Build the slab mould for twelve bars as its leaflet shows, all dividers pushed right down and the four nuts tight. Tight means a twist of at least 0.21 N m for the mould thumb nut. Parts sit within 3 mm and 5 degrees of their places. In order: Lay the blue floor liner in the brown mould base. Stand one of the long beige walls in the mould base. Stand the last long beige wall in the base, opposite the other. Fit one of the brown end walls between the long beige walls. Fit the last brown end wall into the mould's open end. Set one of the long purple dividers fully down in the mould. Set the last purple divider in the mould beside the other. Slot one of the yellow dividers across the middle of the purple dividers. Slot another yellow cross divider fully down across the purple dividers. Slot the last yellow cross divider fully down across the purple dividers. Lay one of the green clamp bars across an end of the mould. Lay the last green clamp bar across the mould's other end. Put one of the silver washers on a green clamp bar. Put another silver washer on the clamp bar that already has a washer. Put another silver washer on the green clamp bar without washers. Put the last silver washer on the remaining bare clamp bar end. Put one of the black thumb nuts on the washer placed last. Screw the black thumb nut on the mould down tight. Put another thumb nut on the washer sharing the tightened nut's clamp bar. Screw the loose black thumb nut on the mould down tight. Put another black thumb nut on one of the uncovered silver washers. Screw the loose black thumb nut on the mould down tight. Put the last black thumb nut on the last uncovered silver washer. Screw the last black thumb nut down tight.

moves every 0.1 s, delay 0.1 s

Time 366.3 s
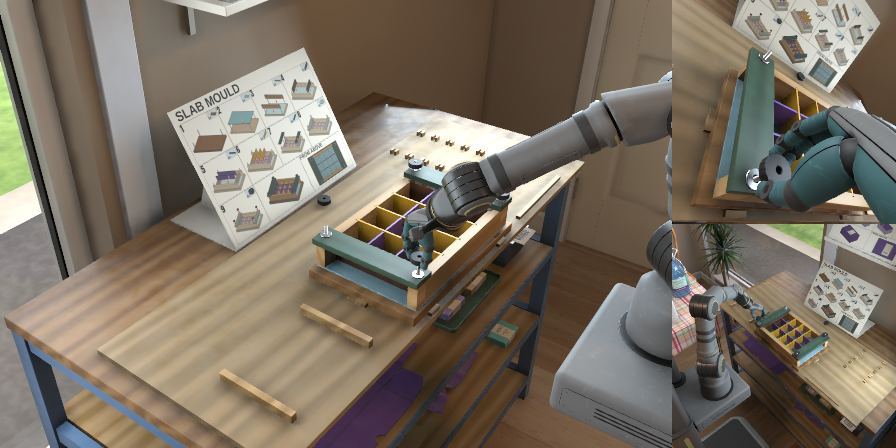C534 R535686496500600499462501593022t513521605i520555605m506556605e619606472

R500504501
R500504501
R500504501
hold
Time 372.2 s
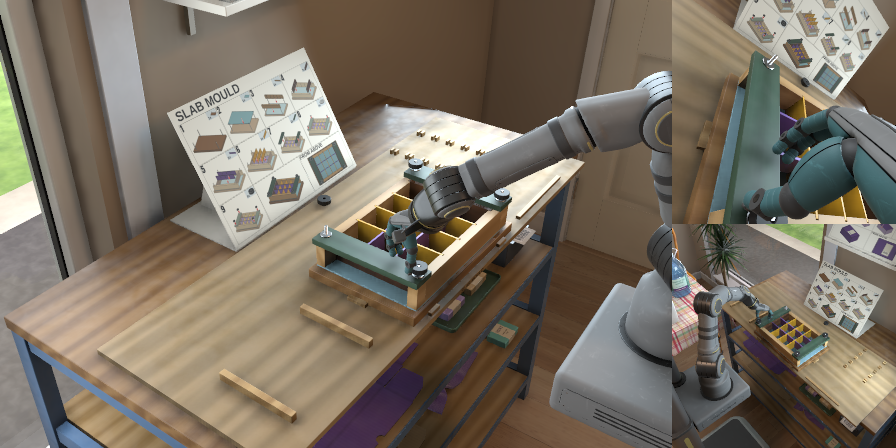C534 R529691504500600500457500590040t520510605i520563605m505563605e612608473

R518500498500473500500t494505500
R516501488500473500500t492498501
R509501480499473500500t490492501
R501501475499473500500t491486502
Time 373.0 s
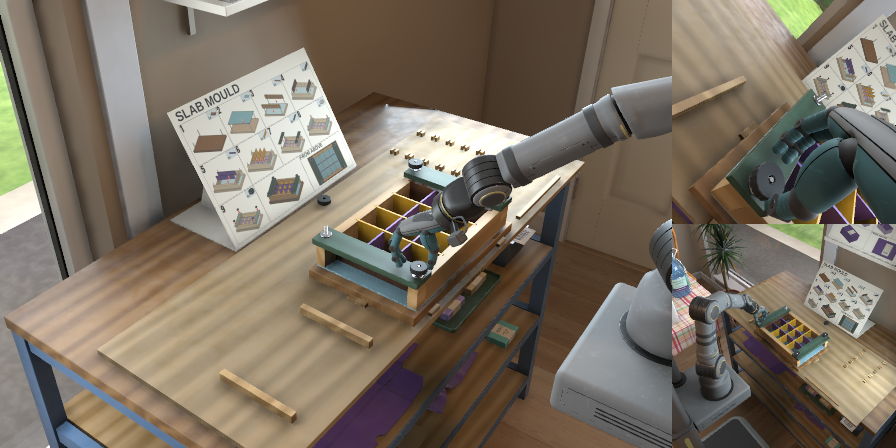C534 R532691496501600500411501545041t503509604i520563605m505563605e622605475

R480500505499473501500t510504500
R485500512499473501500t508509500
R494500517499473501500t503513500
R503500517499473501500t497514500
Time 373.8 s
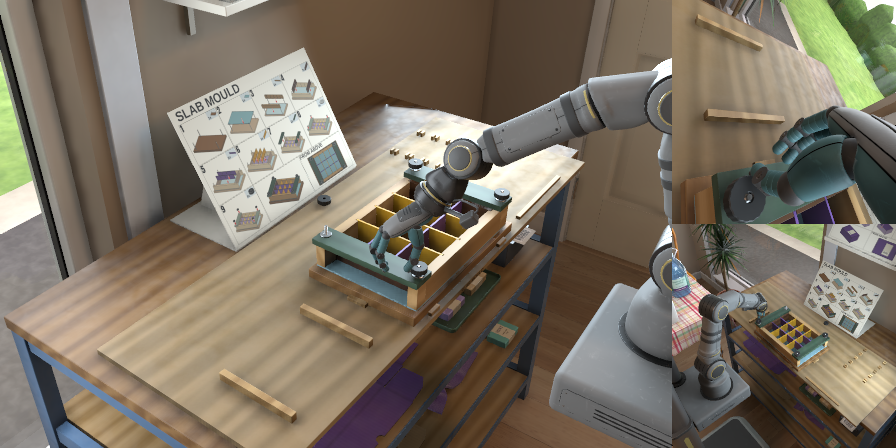C534 R529690499500600500401500486017t520533600i520563605m505563605e620607483

R516501488500480500500t490480504
Rt497476504
R506501494t501477503
Rt506485502
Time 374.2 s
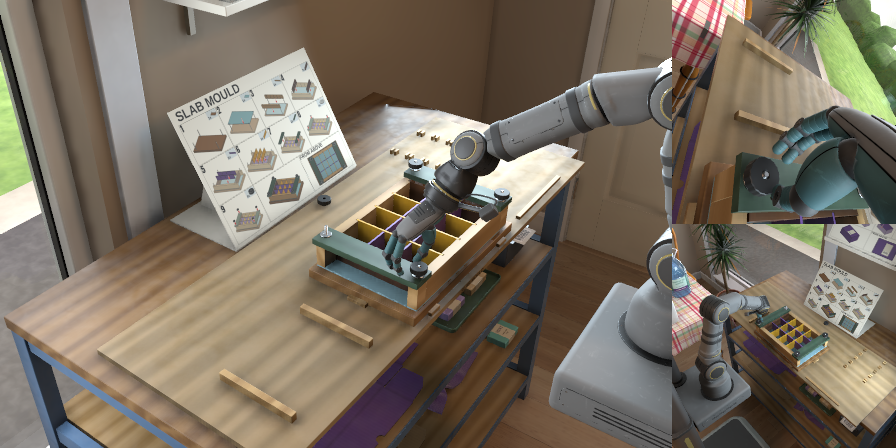C534 R533691497500600501406500466030t502521603i520563605m505563605e621606483

R501500499499500500500t508493501
R500500501t507504501
Rt505508500
hold
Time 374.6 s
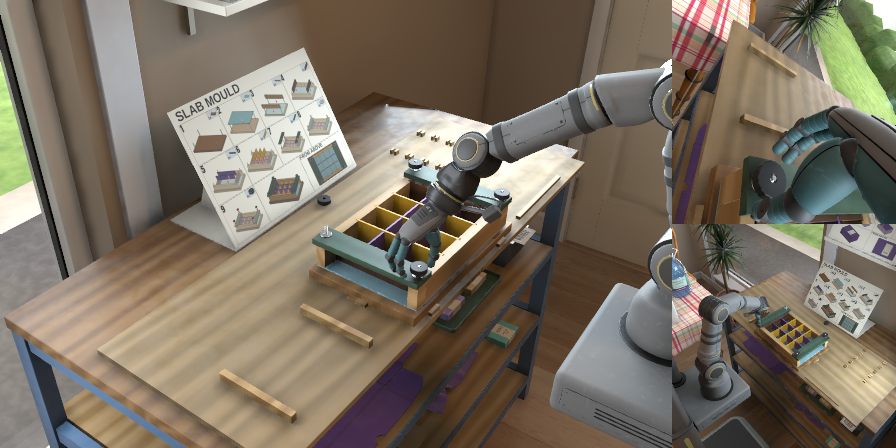C534 R534691496500600500406500465041t511509605i520563605m505563605e621606483

Rt501505500
Rt501505500
R500500501
R500500498t502506500
R499500491
R495500485t502506499
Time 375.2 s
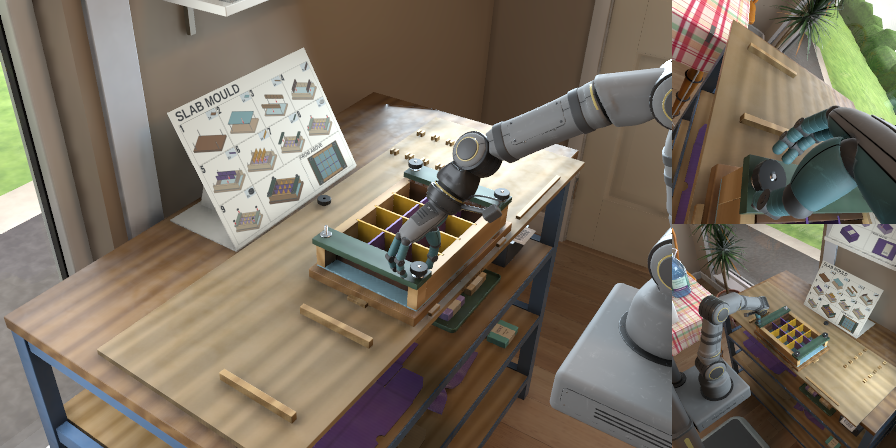C534 R534691496500600500406500466037t512513605i520563605m505563605e621606482

R490500483t502507499
R484500487t502509499
R479500495t501511499
R479500504t499512499
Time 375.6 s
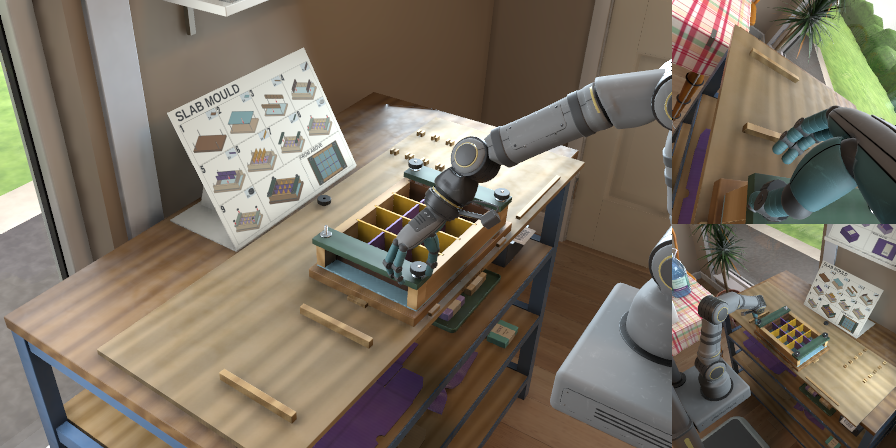C534 R531691491500600500406500466037t516513605i520563605m505563605e619607483

R482500512t497509499
R490500519t495505499
R498500521t496499500
R507500519t498495501
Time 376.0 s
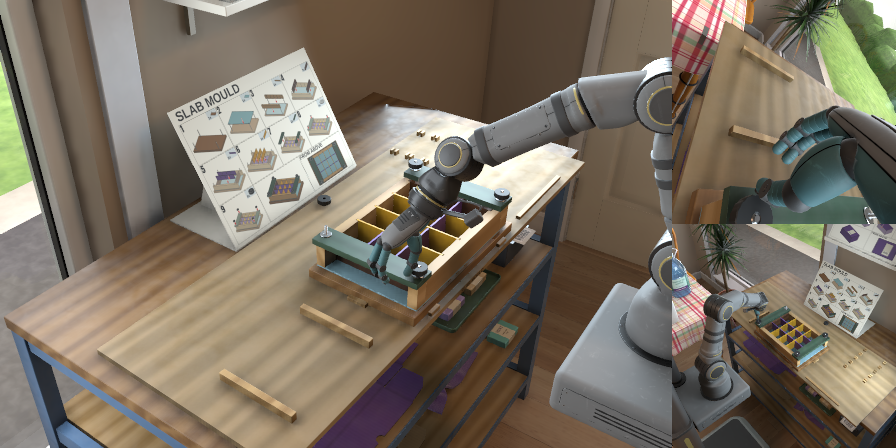C534 R526691495500600500406500465027t514524604i520563605m505563605e615608486

R514500514t499493501
R518500507t500493501
R520500499t500491501
R518500491t502491501
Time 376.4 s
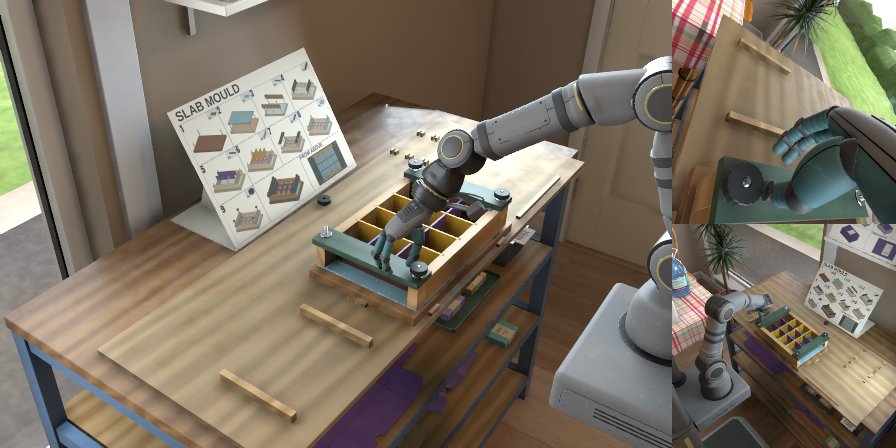C534 R530691499500600500406500465029t511521604i520563605m505563605e618607485

R513500485t502492501
R505500481t504495500
R496500480t505499500
R489500483t506502500
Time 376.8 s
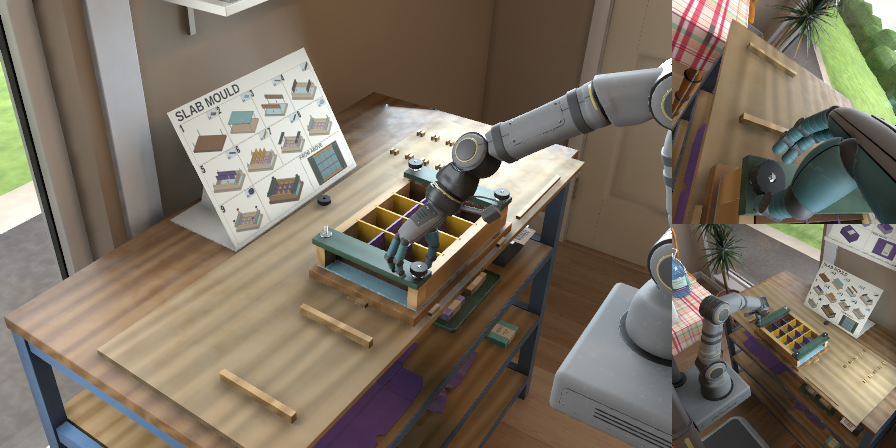C534 R533691495500600500406500466041t510510605i520563605m505563605e621606482

R482500490t505505500
R480500498t504508500
R480500507t500511500
R485500515t497512499
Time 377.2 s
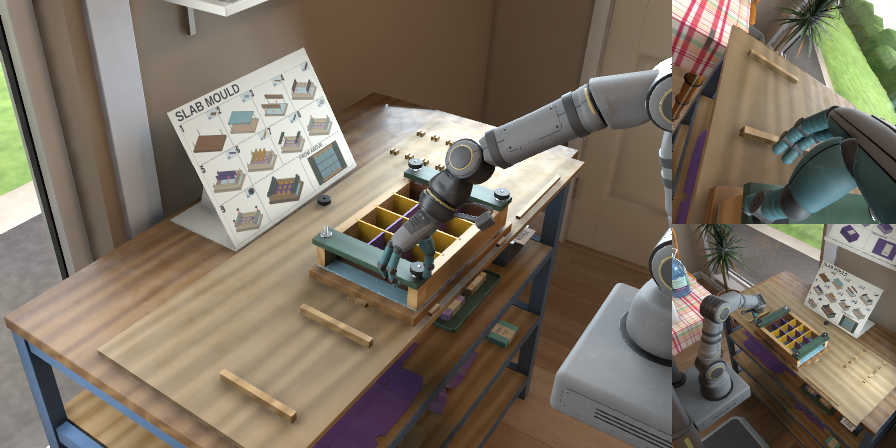C534 R529691491500600500406500466042t520508605i520563605m505563605e617608484

R492500521t495510499
R501500523t493505499
R509500520t491499500
R516501513t490495501
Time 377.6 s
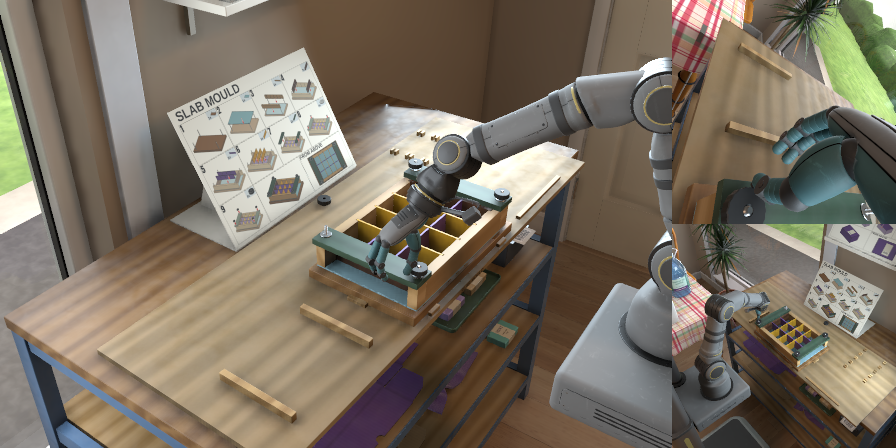C534 R526691497500600500406500466025t518525603i520563605m505563605e616608486

R520501505t492492501
R520501496t495490502
R516500488t499489502
R509500483t502491501
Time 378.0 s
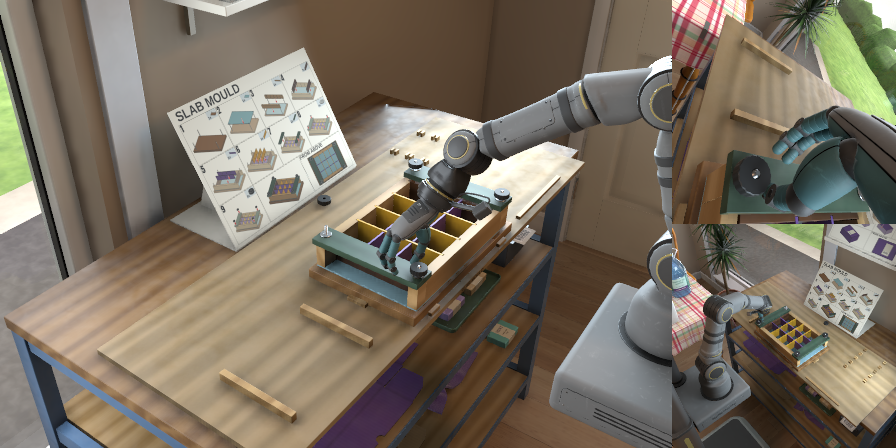C534 R532691498500600500406500466031t506519604i520563605m505563605e620607484

R501500480t505494501
R498500481t508498501
R500500483t509502501
R504500491t510507500
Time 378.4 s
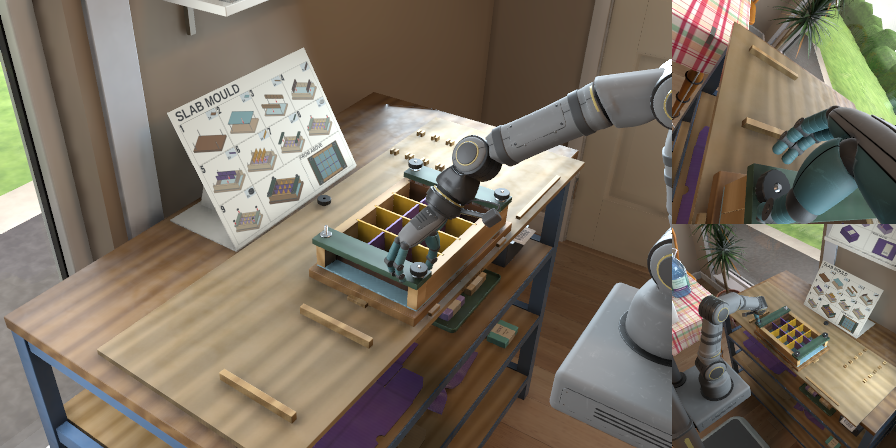C534 R533691493500600500406500465043t505507604i520563605m505563605e621606482

R509499503t506508500
R509499515t501505500
R505499521t499503500
R501499519
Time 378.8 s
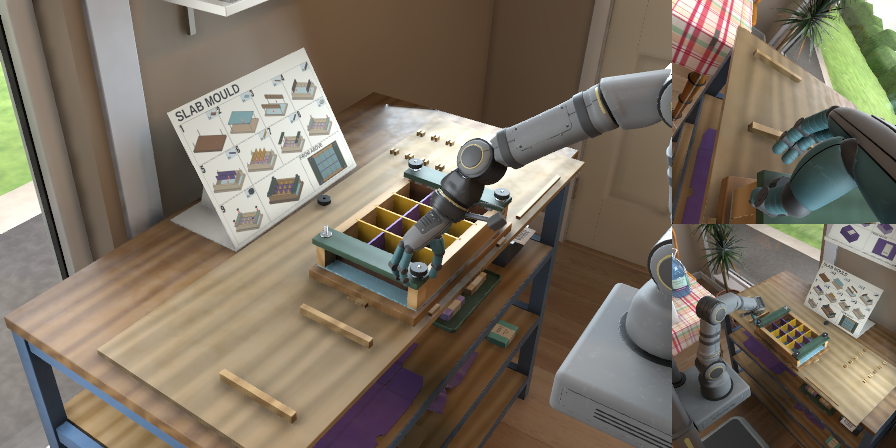C534 R536691493500600500406500465035t515515605i520563605m505563605e623606481

Rt499501500
hold
R500500502t499500500
hold
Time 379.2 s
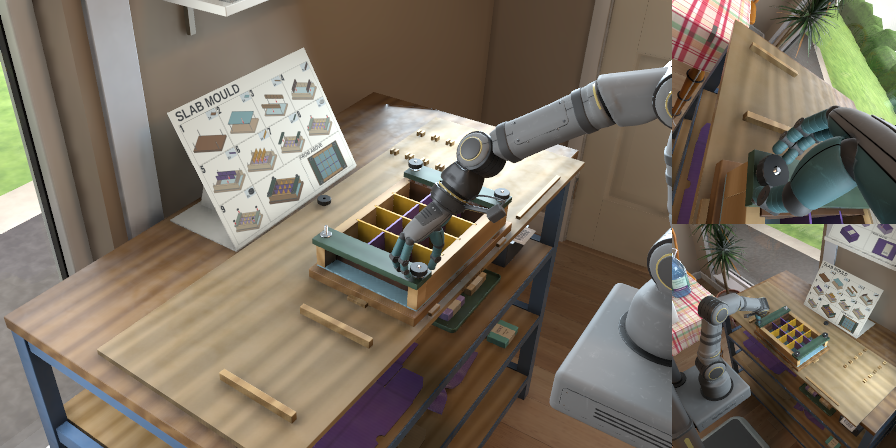C534 R536691497500600500406500465034t513516605i520563605m505563605e622606482

hold
Rt500506500i500495500m500495500
hold
Ri500495500m500495500
Ri500495500m500495500
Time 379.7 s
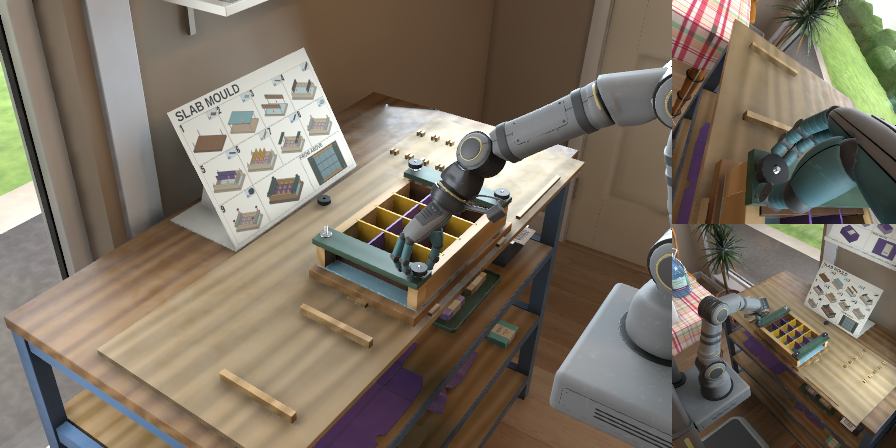C534 R536691497500600500406500465026t513520605i520558605m505558605e622606482

Rt500500499i500495500m500495500
Rt500502500i500499500m500499500
Rt501516496i499494498m500494497
Rt503530489i498488495m500488494
Rt504537482i498482493m499483492
hold
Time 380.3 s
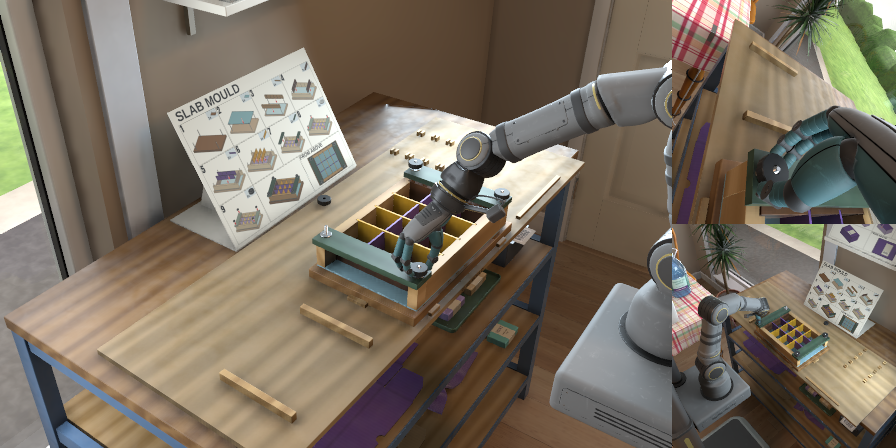C534 R536691497500600500406500466021t513522604i519557605m505555605e622606483

Rt504535483i498481494
hold
Ri497481493
hold
hold
Rt506535483
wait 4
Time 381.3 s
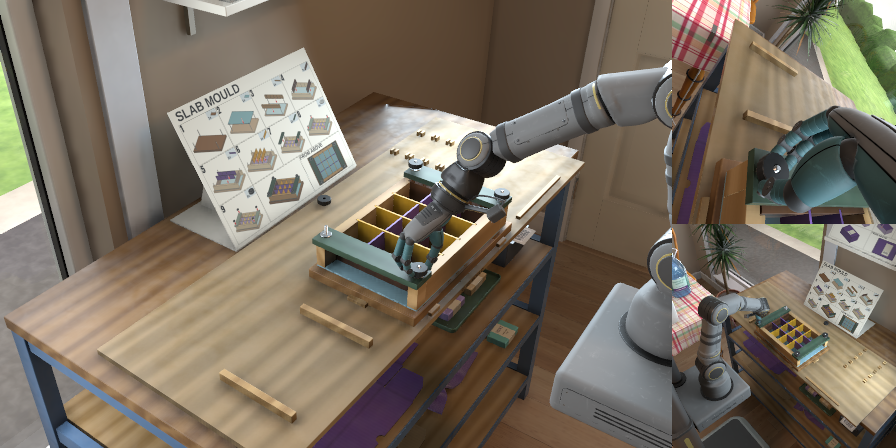C534 R536691497500600500406500465020t513523604i519556605m504554605e622606483

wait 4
R499499500500518500500
R499499500500534499500
R500499499501541500500
R499499499501538500500
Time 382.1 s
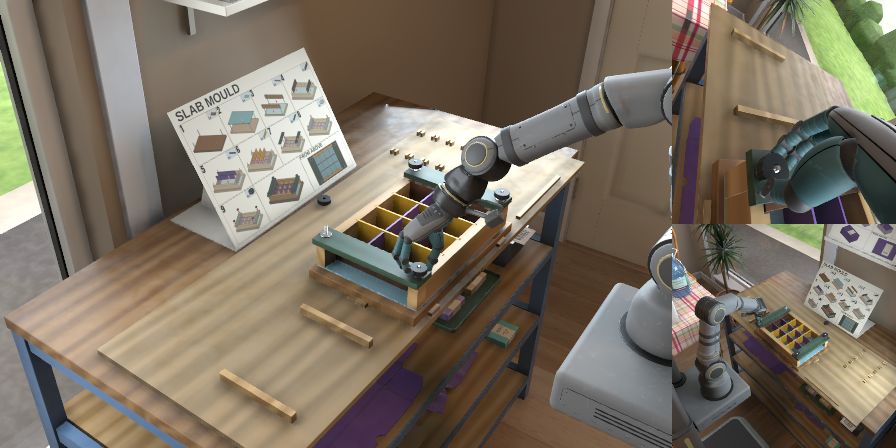C534 R536691497501600500400501493020t513523604i519556605m504554604e625605479

R499499499500533501500
R499499499500532501500
R499499500500531501500
R498499500500531500500
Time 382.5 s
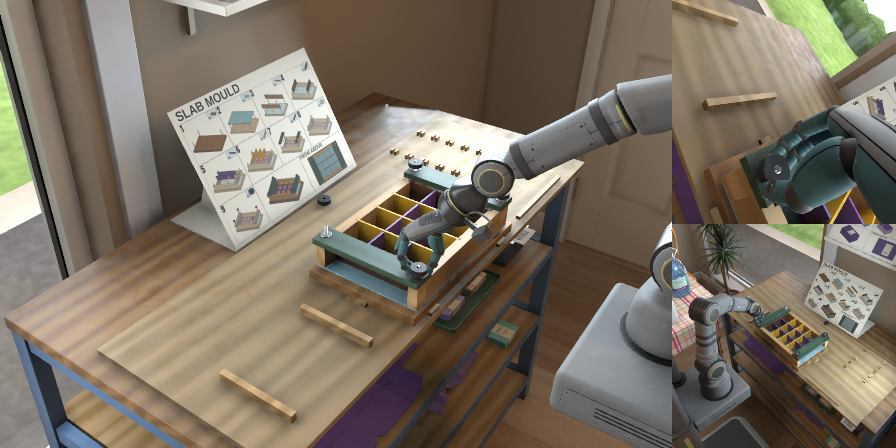C534 R536691497501600500405501530019t510523604i519556605m504555605e627605476

R498499501500532500500
R498499501500539500500
R498499502501544501500
R498499502501536501500
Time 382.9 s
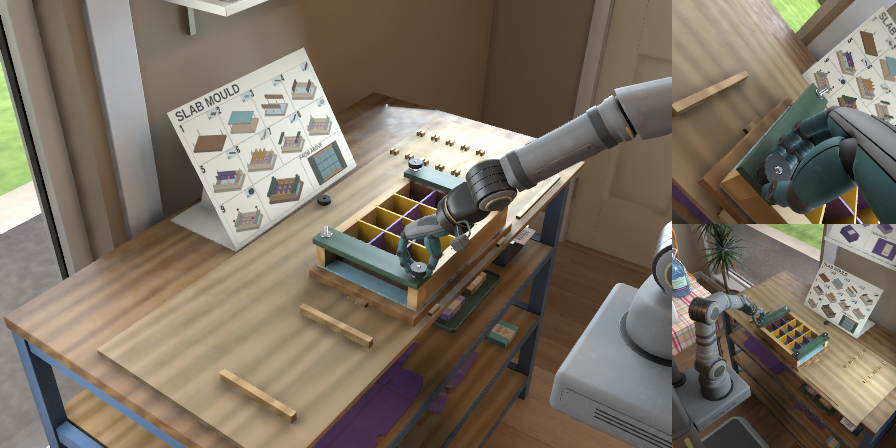C534 R535691497501600499424501565019t508523604i519555605m504555605e624605476

R498498502502522501500
R499499502501509501500
hold
hold
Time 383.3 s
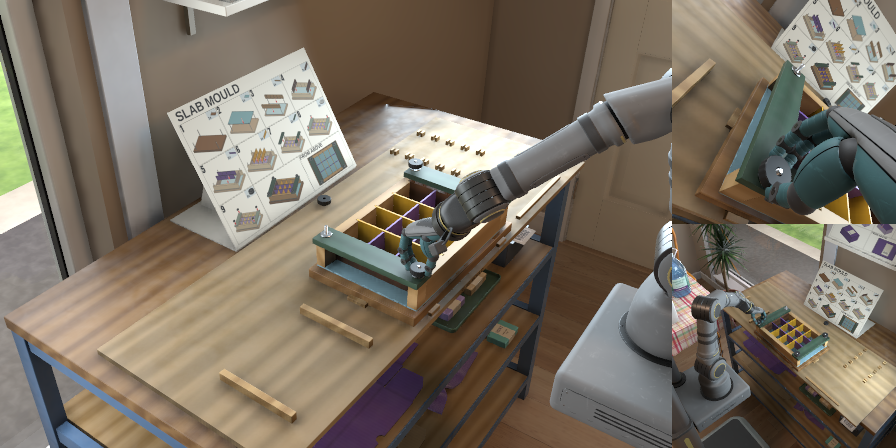C534 R535691497500600500438500578019t505523604i519554605m504555605e622606476

hold
R499499503500520500500
R499499503500540500500
R499499503500555500500
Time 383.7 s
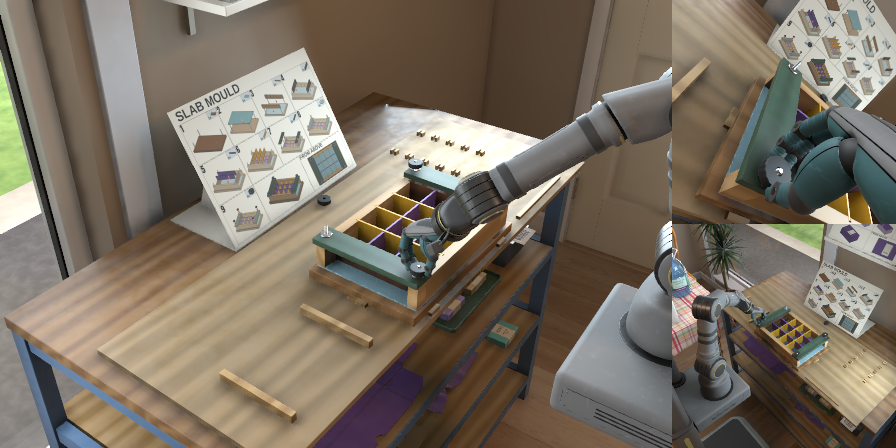C534 R535691497500600500452500588018t505523604i520554605m504555605e619606476

R500499503500557500500
R501499503500542500500
Rt519534485
Rt522533485
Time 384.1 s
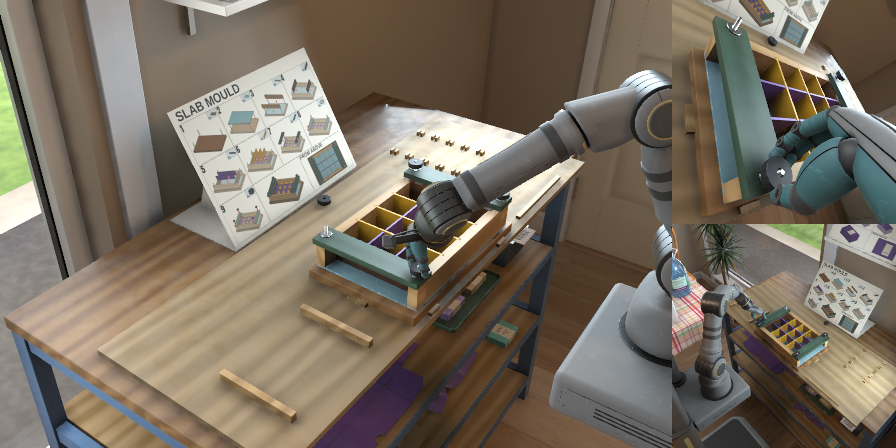C534 R535692497499600500500500600017t500524603i520552604m504556605e608610478

R502498502500503499500i498486494
hold
Rt522533485
hold
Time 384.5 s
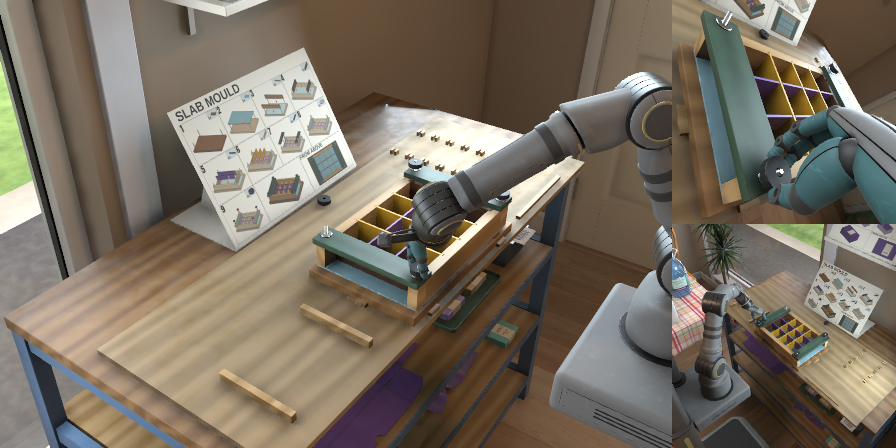C534 R535691497500600500502500600017t503524603i521552604m504555605e608610478

Rt512518496i498493498m500491497
Rt499500500i499500500m500499500
Rt499499500i500501500m500501500
Rt500499500i500502500m500502500
Rt501499500i500502500m500503500
Rt501498500i500503500m500503500
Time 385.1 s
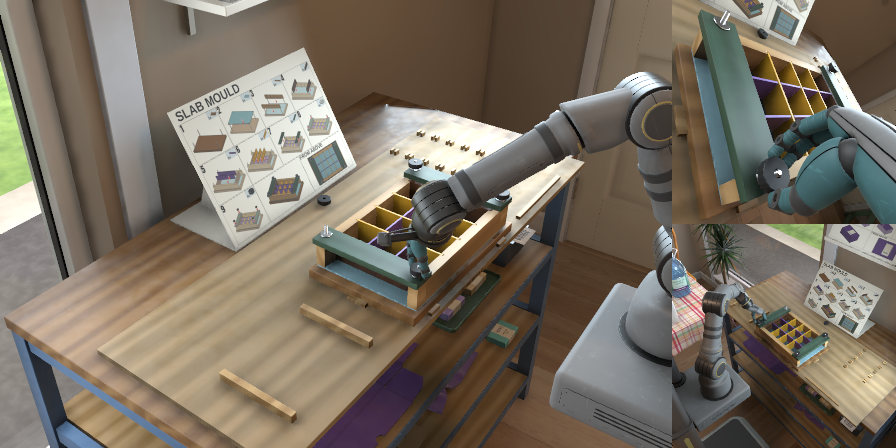C534 R535691497500600500503500600023t501520603i521555604m505558605e608610478

Rt506491500i500510500m500508500
Rt510489500i499511501m500508500
Rt509493501i499508501m501506500
Rt506498501
hold
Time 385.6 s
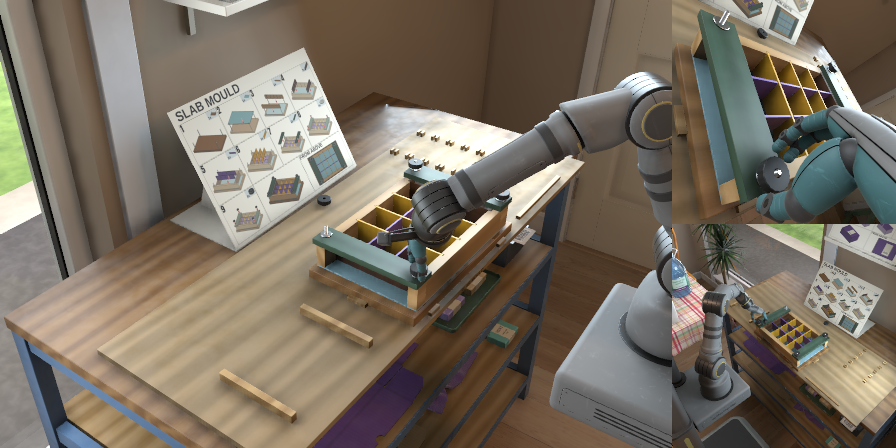C534 R535691497500600500503500600042t510511604i521565605m505566605e608610478

hold
Rt501501500
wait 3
R500495501
R500486501
R500477501
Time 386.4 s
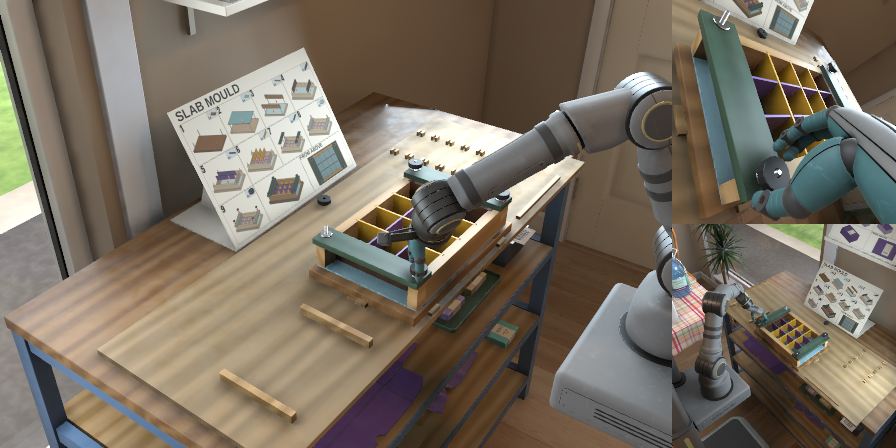C534 R535690497500600500503500600040t512513604i520565605m506566605e608610478

R500473501
R500477501
R500486501
R500493501
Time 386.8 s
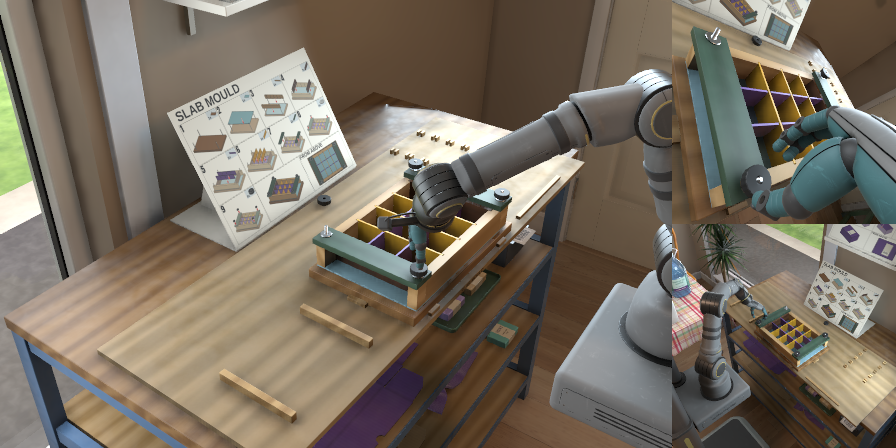C534 R535683497500600500503500600040t512513604i520565605m506566605e611609477

hold
hold
hold
B503498500
B513493498
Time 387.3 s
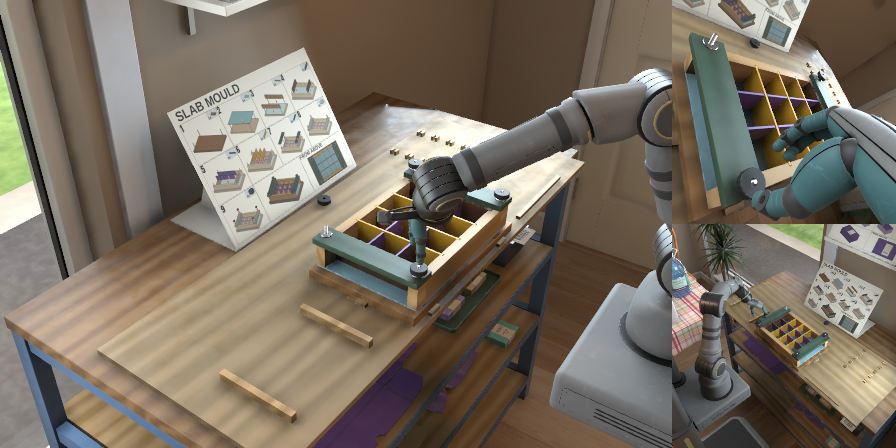C534 R535682497500600500503500600040t512513604i520565605m506566605e611609477

B528486497
B541479496
B549475495
B551474494
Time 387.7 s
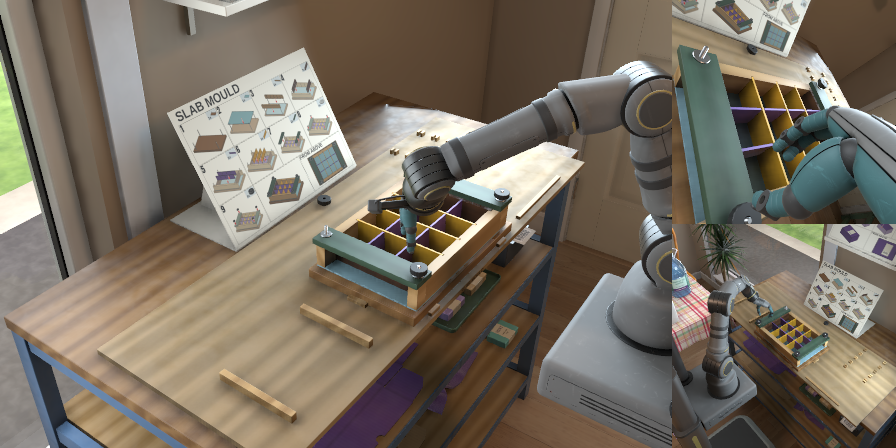C534 R529682511500600500504500600040t512513604i520565605m506566605e603609493

B547476494
B539480496
B526487497
hold
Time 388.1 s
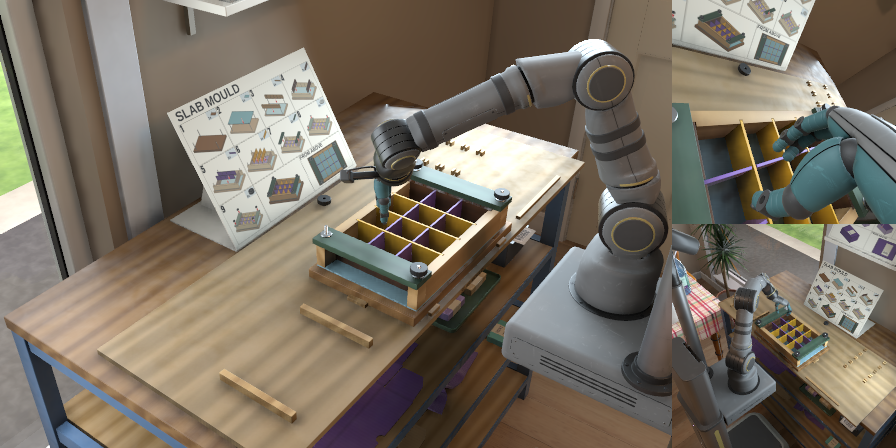C534 R521682531500600500505500600040t512513604i520565605m506566605e596609509

hold
hold
hold
hold
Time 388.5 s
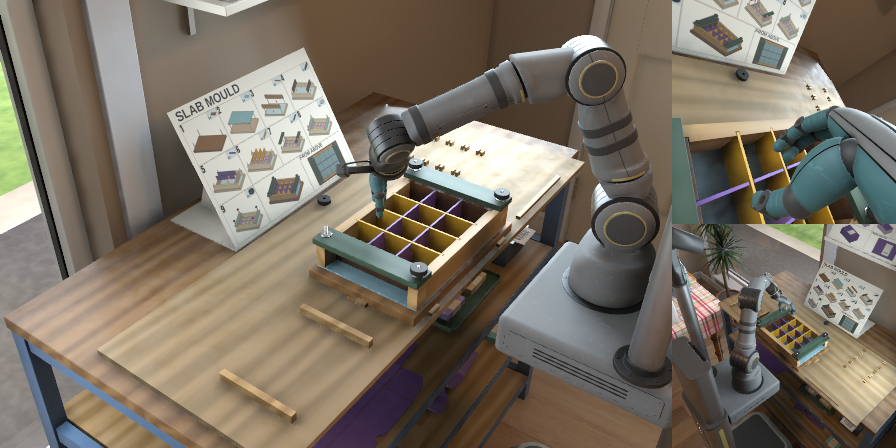C534 R521682532500600500505500600040t512513604i520565605m506566605e596609510

hold
hold
R498502506500499500500
R495504512500498500500
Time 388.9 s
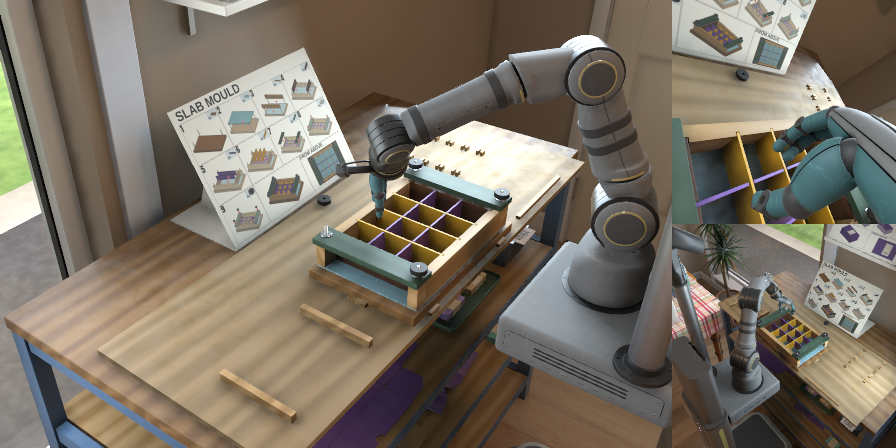C534 R520682532500600500505500600040t512513604i520565605m506566605e596609510

R490509523500496500500
R486514533500495500500
R481519543500493500500
R477522551500492501500
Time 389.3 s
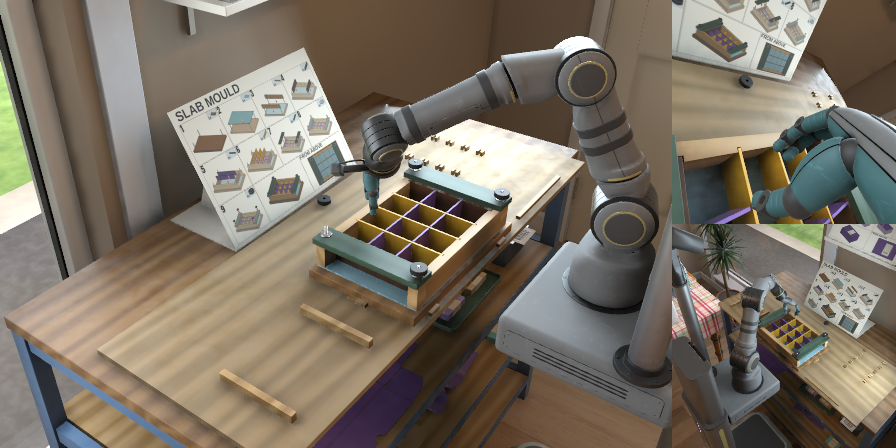C534 R516686541501600500500500600040t512513604i520565605m506566605e592611513

R475524555500490501500
R475524557500490501500
R475525557500490501500
R475525557500490501500
